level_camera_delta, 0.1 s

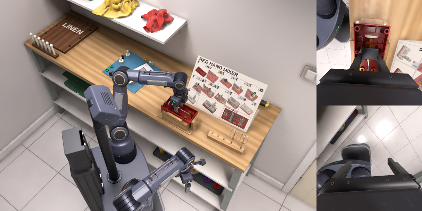R 89 1417 652, 0 100 0, 29 0 -96, 110. L 85 1380 1072, -1 100 0, 59 0 81, 44. Base. Camera 1484, -2 79 62, 100 2 0

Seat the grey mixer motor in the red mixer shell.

R500500500 L500504501500500499490 B500500500
